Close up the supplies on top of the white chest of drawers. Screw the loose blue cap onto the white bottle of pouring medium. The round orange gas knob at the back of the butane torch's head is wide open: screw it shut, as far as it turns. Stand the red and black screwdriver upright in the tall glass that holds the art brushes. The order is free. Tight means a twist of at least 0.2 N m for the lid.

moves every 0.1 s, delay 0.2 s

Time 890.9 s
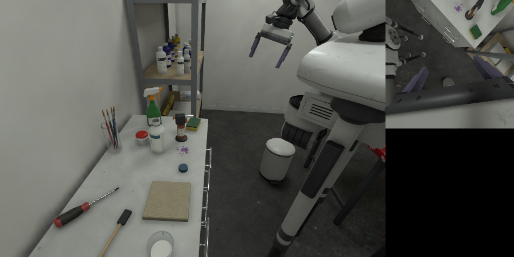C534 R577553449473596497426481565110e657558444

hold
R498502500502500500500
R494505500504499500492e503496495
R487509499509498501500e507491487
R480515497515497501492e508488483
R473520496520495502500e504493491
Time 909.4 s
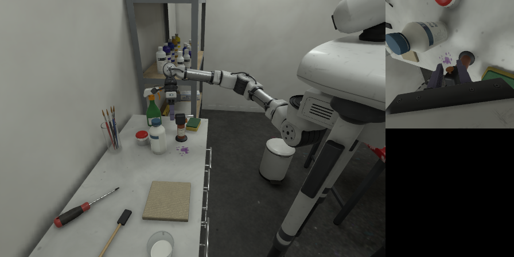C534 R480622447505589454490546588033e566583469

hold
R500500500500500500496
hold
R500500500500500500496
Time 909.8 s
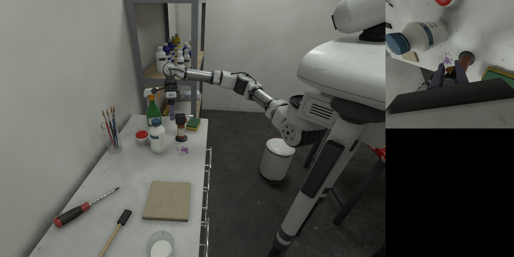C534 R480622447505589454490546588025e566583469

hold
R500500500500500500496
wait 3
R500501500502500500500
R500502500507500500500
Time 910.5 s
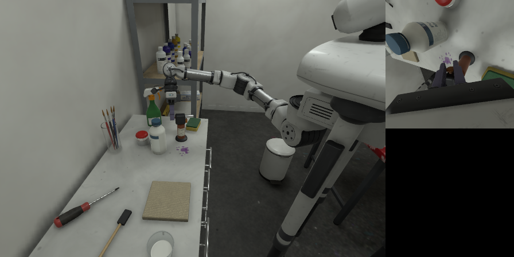C534 R480622447505589454490546588018e566583469

R500503501512500501500
R500503502516500502500
R500503502518500502500
R500504501519500502500
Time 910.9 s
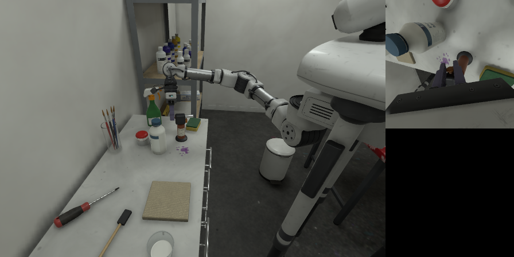C534 R480622448504593463490537592018e567580469

R500504501519500502500
R500504502519500501500
R500503502519501501500
R499503501519501502500
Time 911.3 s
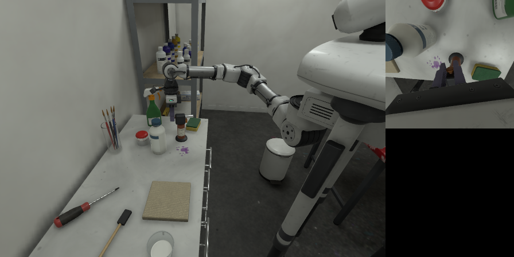C534 R480622448501599490489510599018e568572468

R499502501519500502500
R500502501519500502500
R500502501519500502500
R500501501519500502500
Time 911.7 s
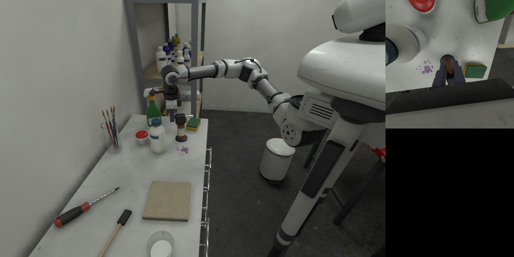C534 R480622449498598518490481598018e567563465

R499501501518500502500
R499501501518500502500
R500500501517500502500
R500500501514500501500
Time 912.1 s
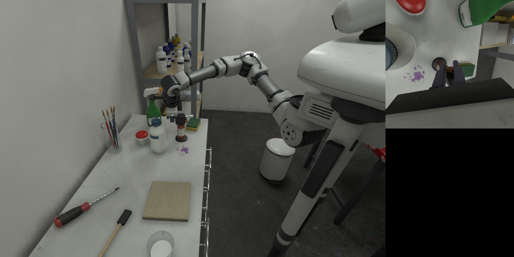C534 R480622450495589545491454589018e564556460

R500500500510500501500
hold
hold
hold
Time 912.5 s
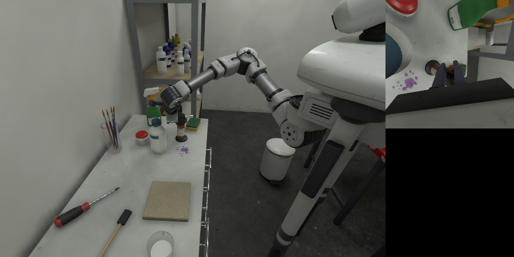C534 R480622450493577563492437577018e559552456

R500500500500500500515e500504502
Re500507504
hold
R500500500499500500500
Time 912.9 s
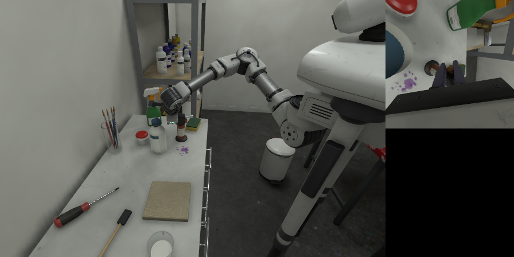C534 R480622450493577564492436576018e559553456

R500500500496500499500e502507505
R499500500492500499500e505512509
R499500500486500498500
R500501499481500497500
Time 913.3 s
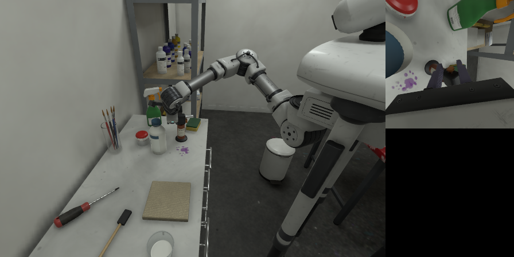C534 R480622450493577563492437577033e560555458

R500501499478500497500
R500501499477500498500
R500501498476500498500
R500501498476500497500
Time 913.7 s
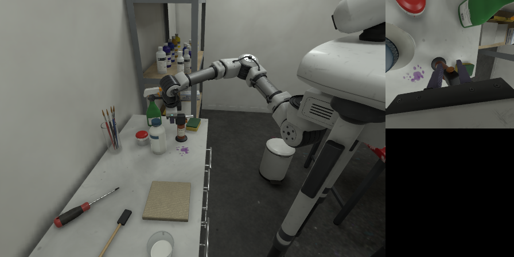C534 R480622450496592539490460591033e564561462

R500501498476500497500e504517507
R501501498476500497500
R501500498476500498500
R500500498476500498500
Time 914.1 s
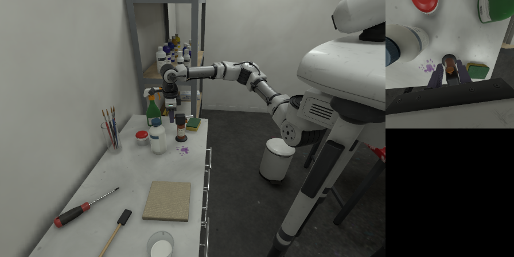C534 R479622449500600504489496599033e567569467

R500501499477500497500
R500500498479500497500
R500500498484500498500
R500500499490500499497
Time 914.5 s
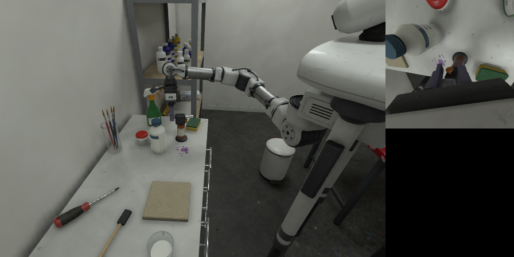C534 R480622448504595469490532594033e566579469

hold
R500500500499500500500
R500500500500500500497
hold
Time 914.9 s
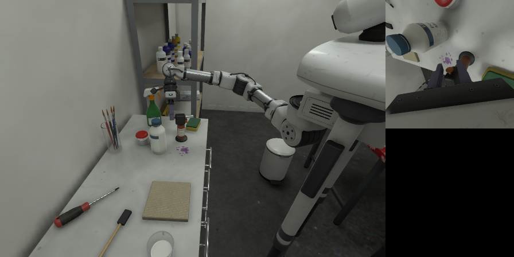C534 R480622447505588453491547588030e565584469

R501500500500500500497
hold
R500500500500500500497
hold
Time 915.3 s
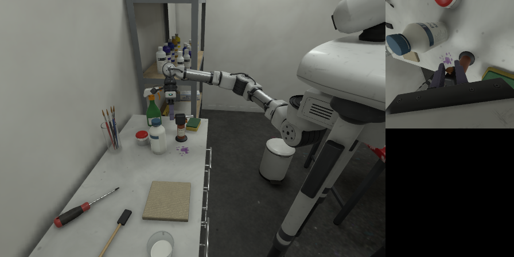C534 R480622447505588453491547588024e565584469

R500501500500500500497
hold
R500500500500500500497
hold
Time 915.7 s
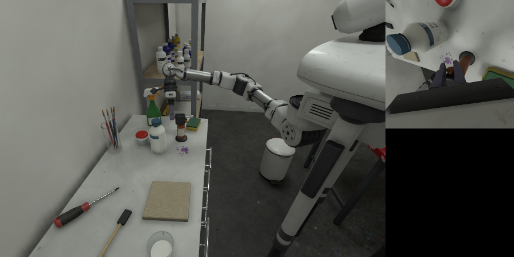C534 R480622447505588453491547588019e565584469

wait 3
R500501500502500500500
R500502501507500501500
R500503501511500501500
R500503501515500501500
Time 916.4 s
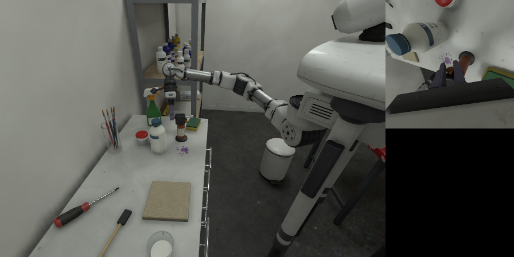C534 R480622447505589455490545589018e565584469

R500504502517500502500
R500504502517500502500
R499504502517500501500
R499503502517500501500
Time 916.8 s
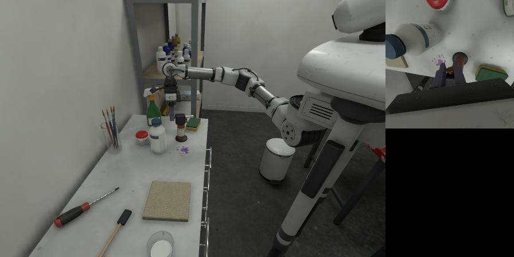C534 R480622448502597476490524597018e567578469

R500503501517500502500
R500503501517500502500
R500503502517500502500
R499503501516500502500
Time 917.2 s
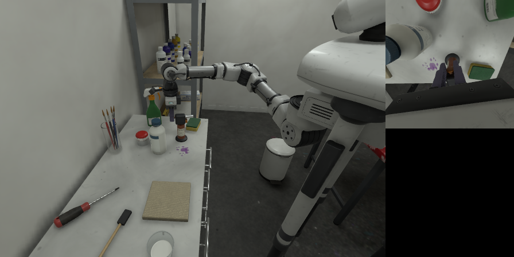C534 R480622449501600498490502599018e567570467

R499502501513500501500
R500502501511500501500
R500502501510500501500
R500502500510500501500
